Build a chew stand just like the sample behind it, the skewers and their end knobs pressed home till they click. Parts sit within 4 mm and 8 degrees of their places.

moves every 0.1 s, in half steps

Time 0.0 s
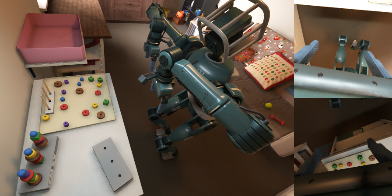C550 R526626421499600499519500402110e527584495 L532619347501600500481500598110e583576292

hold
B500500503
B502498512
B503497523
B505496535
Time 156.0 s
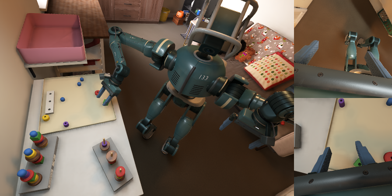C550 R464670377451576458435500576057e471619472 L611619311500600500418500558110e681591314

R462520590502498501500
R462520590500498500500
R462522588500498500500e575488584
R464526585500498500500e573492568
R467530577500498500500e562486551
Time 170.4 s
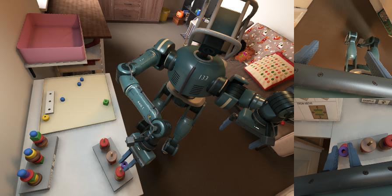C550 R503649287448577462441499581022e496611374 L611619311500600500418500558110e681591314

R477506483e503498499
R486508491
R494508498
R497512501
R500516500
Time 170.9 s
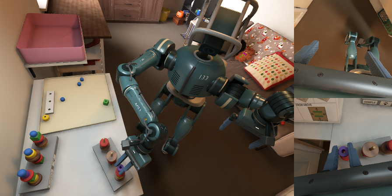C550 R500652285448576462441500580022e497612374 L611619311500600500418500558110e681591314

R502528501
R502538501500502500500
R500534500
R500524500
R500512500
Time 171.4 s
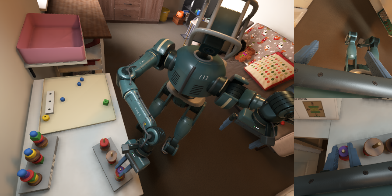C550 R501660285448576462441500581022e497616373 L611619311500600500418500558110e681591314

hold
hold
R500500500500500500522
hold
hold
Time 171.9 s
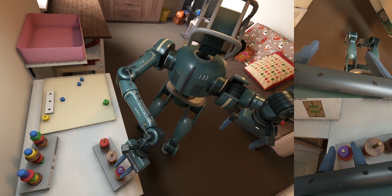C550 R501660285448576462441500581041e497616373 L611619311500600500418500558110e681591314

hold
R501496503
R512478509
R518462520
R499462536
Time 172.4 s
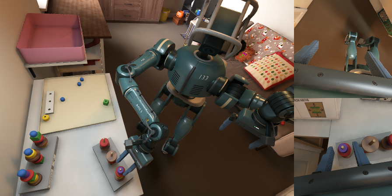C550 R503655287448576462441500581044e496614374 L611619311500600500418500558110e681591314

R469474548
R440494552
R421514549e438504562
R413522548e444504562
R413522548
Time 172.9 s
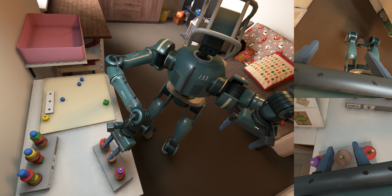C550 R486655301447576462441500581044e481613389 L611619311500600500418500558110e681591314

R415520549
R415520549501498498500
R415522549
R413520548
R415520549
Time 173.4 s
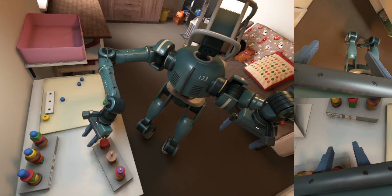C550 R459661315448577462440500580044e469616407 L611619311500600500418500558110e680592314

R415522549e477506562
R413520548e482502558
R413520548
R415524549
R415520549
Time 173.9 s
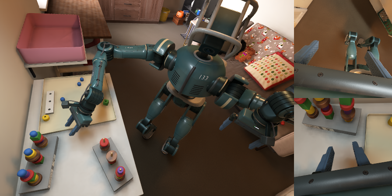C550 R435667329448577462440500580044e464619424 L611619311500600500418500558110e681591314

R415518549
R413520548
R413520548
R415520549
R416520547
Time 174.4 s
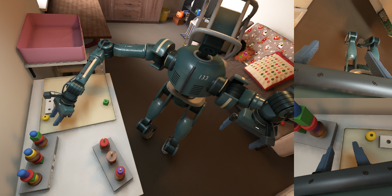C550 R414672341448577462440500580044e463621434 L611619311500600500418500558110e681591314

R416520547e501504515
R418526546e500506504
R424528544e501512498
R448534530e501514492
R475532514
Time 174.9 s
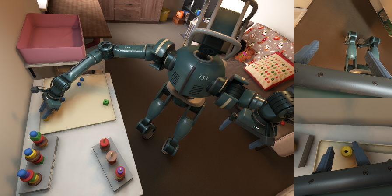C550 R393680352449577462440500580044e464624434 L611619311500600500418500558110e681591314

R492520503
hold
hold
hold
R500512500
R500524500
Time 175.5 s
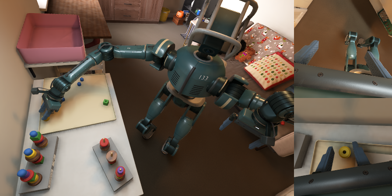C550 R392683353448577462441500580044e464626433 L611619311500600500418500558110e680591314

R501526498
R501520498
R502514501
R500508500
R500504500
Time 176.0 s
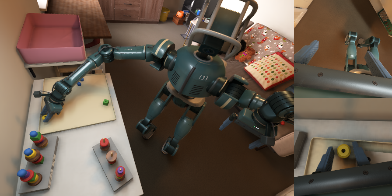C550 R392688353448577462441500580044e464628432 L611619311500600500418500558110e680591314

hold
hold
hold
R500500500500498500460
R500498500500498500460
R500500500500500500460
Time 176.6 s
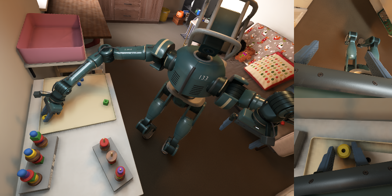C550 R392688353449577461440500580036e464628432 L611619311500600500418500558110e680591314

R500500500500500500464
hold
hold
R500486500
R500458500
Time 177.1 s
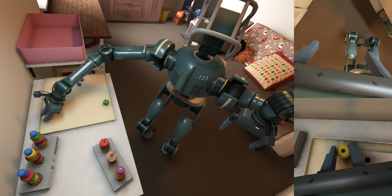C550 R392687353449577461440500580030e464627433 L611619311500600500418500558110e681591314

R516440491
R546438479
R568446468
R581454462500502500500
R588460459e499478497
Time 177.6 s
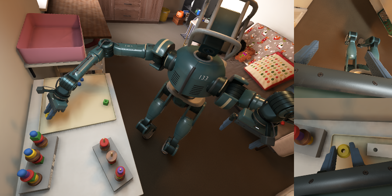C550 R406672347448576462440500580030e463621437 L611619311500600500418500558110e680591314

R589460457
R589462457
R589462457
R588460459
R588460459
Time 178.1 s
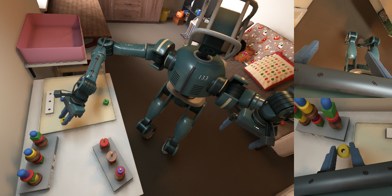C550 R431661335448576462441500580030e463617431 L611619311501600500418500558110e680591314

R588462459
R588462459e508476452
R589464457
R589468457
R592476456
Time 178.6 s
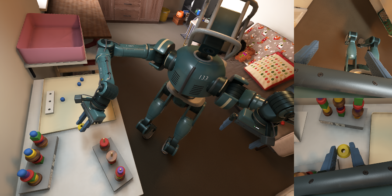C550 R456650324448576462440500580030e466612418 L611619311501600500418500558110e681591314

R594484456
R596492455
R596498455e535486425
R594502456500502500500
R593502458
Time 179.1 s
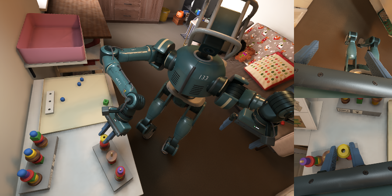C550 R483648311448576462441500581030e475608398 L611619311501600500418500558110e681591314

R581504462
R557502473
R534500485
R514500492
R503500499
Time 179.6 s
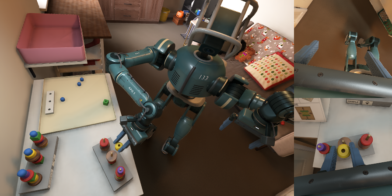C550 R497649305448577462441500581030e482609387 L611619311500600500418500558110e681591314

hold
hold
R483502487
R468504477
R468504477
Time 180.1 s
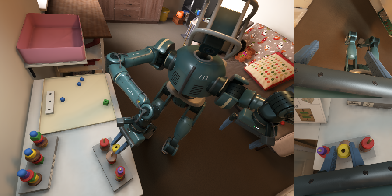C550 R493649303448577462441500581030e482609387 L611619311500600500418500558110e681591314

R477504483
R486506491
R494510498
R499512502
R500516500
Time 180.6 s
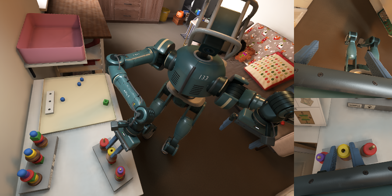C550 R490651300448577462441500581030e482611387 L611619311500600500418500558110e681591314

R500530500
R500540500
R500536500
R500524500
R502512501
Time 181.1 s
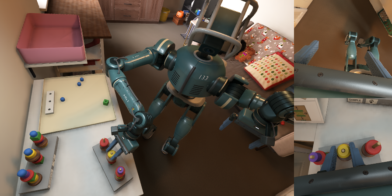C550 R490660300448576462441500581030e482615387 L611619311500600500418500558110e681591314

hold
hold
hold
R500500500500500500511
hold
hold
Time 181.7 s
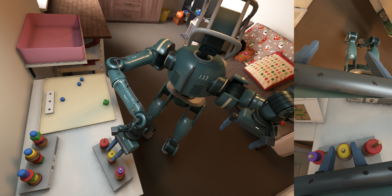C550 R490660300448576462441500581041e482615387 L611619311500600500418500558110e681591314

hold
R507490505
R518470513
R520460533500504500500
R512466558500510500500
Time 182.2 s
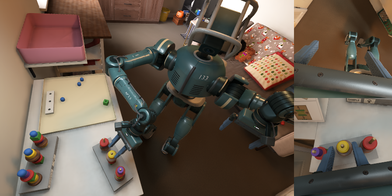C550 R493655304447576463442500582041e481612388 L611619311500600500418500558110e681591314

R498486574500516500500e477484532
R481510583500520500500
R471524587500524500500
R469530589502524501500
R469528589502524501500
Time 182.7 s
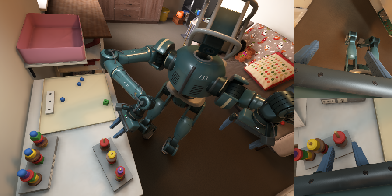C550 R489656324442576471456501590041e473613400 L611619311500600500418500558110e681591314

R470528589501526498500
R470530591501526498500
R468530590502524501500e478508558
R469528589502524501500e483492556
R471526587502524501500e485490556
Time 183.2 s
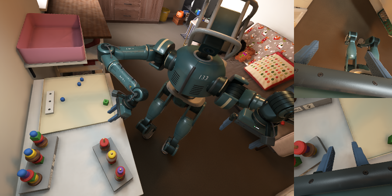C550 R479665351437576487480500598041e466615416 L611619311500600500418500558110e680591314

R471528587502524501500
R470528589501524498500
R470528589501524498500
R471526587500524500500
R472530586502524501500
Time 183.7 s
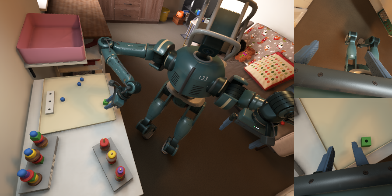C550 R472672374436577500501500600041e463618435 L611619311500600500418500558110e680592314

R473534582502522501500
R478536564500518500500
R488536538500510500500
R496528516500504500500
hold
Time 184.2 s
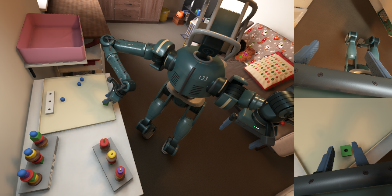C550 R466682390436576510516500599041e464622447 L611619311500600500418500558110e680592314

R499502502
hold
hold
R497518501
R494536504500502500500e500504494
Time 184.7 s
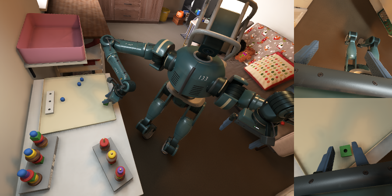C550 R466684391437577511517500599041e464622448 L611619311500600500418500558110e680592314

R496540505
R499534502
R502526501
R501516498
R500508500
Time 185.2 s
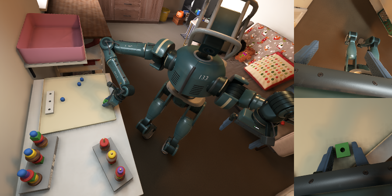C550 R465692391437576511517500598041e464624446 L611619311500600500418500558110e681591314

hold
hold
R500500500502500501460
hold
hold
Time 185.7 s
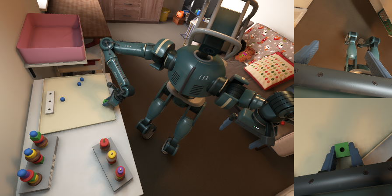C550 R465692391436576512517500598028e464624445 L611619311500600500418500558110e681591314

hold
hold
hold
R500486500
R500458500
R502436488498496499500
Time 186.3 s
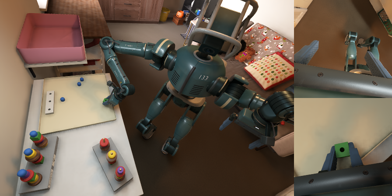C550 R465688391436576511517500599027e464623447 L611619311500600500418500558110e681591314

R508428469500490500500
R515434444500482500500
R521450422500476500500
R523464412500472500500
R523468406500470500500e503480430
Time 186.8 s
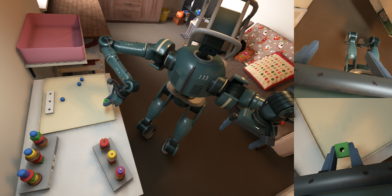C550 R469673377436576501502500600027e463618436 L611619311500600500418500558110e681591314

R525468407500470500500e503474435
R526466409500470500500e508480439
R526466409498470499500e511482442
R524466409498470499500
R524466409500470500500
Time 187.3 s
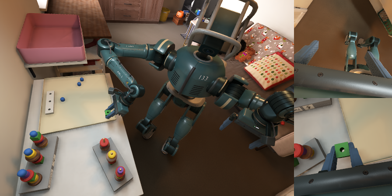C550 R477662349439577481471500596027e466612419 L611619311500600500418500558110e680591314

R526468409500468500500
R526466409498470499500
R525466411498470499500
R523472423497474501500
R516480442497482501500
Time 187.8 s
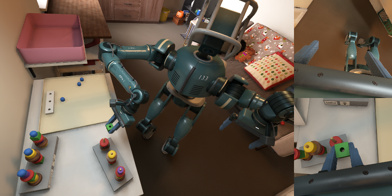C550 R484654325446577465445500584027e471608405 L611619311500600500418500558110e680591314

R508488467500488500500
R502494488
hold
hold
R500502500
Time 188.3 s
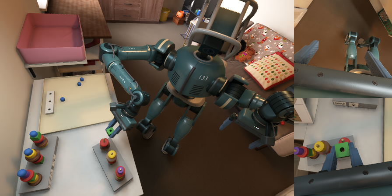C550 R486652320448577462441500581027e472607403 L611619311500600500418500558110e680591314

R491504495
R475506482
R468506477
R471506480
R482508487
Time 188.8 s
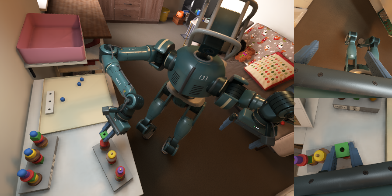C550 R479653316448577463441500581027e472609403 L611619311500600500418500558110e680591314

R491508495
R498510499
R500514500
R500524500
R502538501
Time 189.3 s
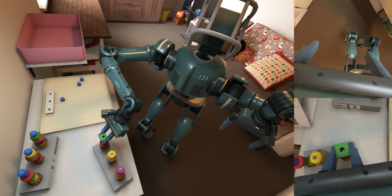C550 R479657315448577462441499581027e472611402 L611619311500600500418500558110e680591314

R502540501
R500534500e501506496
R500520500e501502498
hold
hold
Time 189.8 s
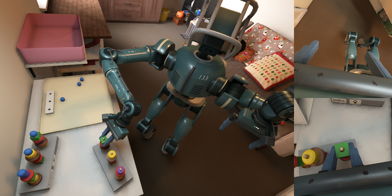C550 R479664315448577462441500581027e472613402 L611619311500600500418500558110e681591314

hold
R500500500500500500510
hold
hold
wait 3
R507488505
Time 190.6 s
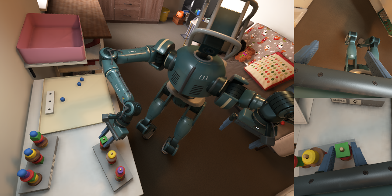C550 R479664315448577462441500581037e472613402 L611619311500600500418500558110e681591314

R517466513
R513454528500502500500
R493456547
R465476559500504500500
R439502565
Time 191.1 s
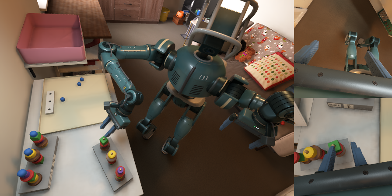C550 R477655325447576463443500582037e468609411 L611619311500600500418500558110e681591314

R427518564500504500500
R423524563
R425524563500504500500
R425522563500504500500e492506583
R425522563500504500500
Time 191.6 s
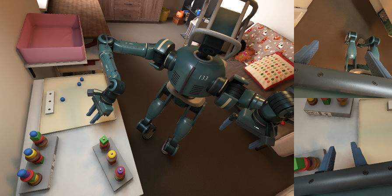C550 R456661343446576465445500584037e463613434 L611619311500600500418500558110e680591314

R423522563500504500500
R422524565500504500500
R422522565500504500500
R425520563500504500500
R425522563500504500500
